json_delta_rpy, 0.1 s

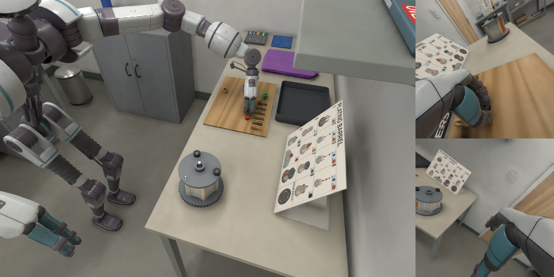R 515 -496 340, 0 0 -100, 100 0 0, 119, tips 21 -14 152, 30 130 154, 6 130 155. L 840 408 30, 0 0 -100, -32 95 1, 22, tips 21 -36 153, 34 -78 155, 9 -79 155. Base. Camera 915 -585 844, -20 65 -73, 96 27 -2

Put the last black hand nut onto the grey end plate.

{"left": {"position": {"x": -0.2, "y": 0.3, "z": 0.0}, "grip": 0.04, "thumb": {"thumb_x": 0.0, "thumb_y": 1.0, "thumb_z": -0.3}, "index": {"index_x": -0.4, "index_y": -1.1, "index_z": -0.3}, "middle": {"middle_x": 0.0, "middle_y": -1.3, "middle_z": -0.3}}}
